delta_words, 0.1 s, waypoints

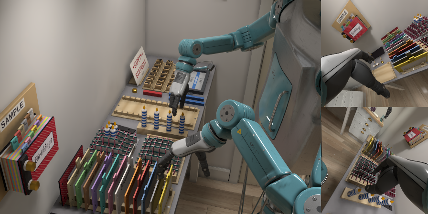R 92 860 1218, -1 100 -2, -47 -2 -88, 25, tips 15 19 124, 15 75 125, 6 44 74. L 87 749 777, 0 100 0, 100 0 0, 96, tips 15 12 123, 21 -106 124, 4 -106 125. Base. Camera 1016, 2 57 82, 100 -3 0

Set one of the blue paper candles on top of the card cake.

R right 19 down 21 away 25 cw 1 close 5t500503500i499497500m501500500 L tipaway 0 B500501500
